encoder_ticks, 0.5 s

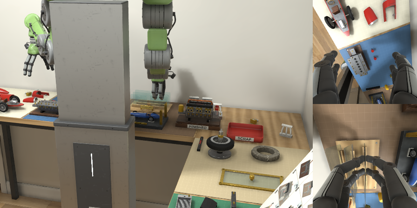R joints -9 6 42 52 137 124 -30, 552 -126 75, 0 0 -100, -100 8 0, 0, tips 18 -5 146, 18 7 146, -18 7 146, -18 -5 146. L joints 38 11 68 30 128 138 -117, 481 507 208, 0 0 -100, 90 -44 0, 126, tips 18 74 147, 18 -74 147, -18 -74 147, -18 74 147. Torso joints 781. Base. Camera -1383 -445 733, 93 16 -34, 17 -99 0
1949,2119,2523,2637,3603,3456,1709,0,18,-5,146,18,7,146,-18,7,146,-18,-5,146,2479,2169,2819,2385,3500,3620,721,126,18,74,147,18,-74,147,-18,-74,147,-18,74,147,781,0,0,2048

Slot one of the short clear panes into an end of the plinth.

1948,2087,2652,2632,3501,3611,1612,0,18,19,130,18,-29,120,-18,-29,120,-18,31,120,2480,2168,2819,2386,3500,3621,721,126,18,74,147,18,-74,147,-18,-74,147,-18,74,147,781,0,0,2048
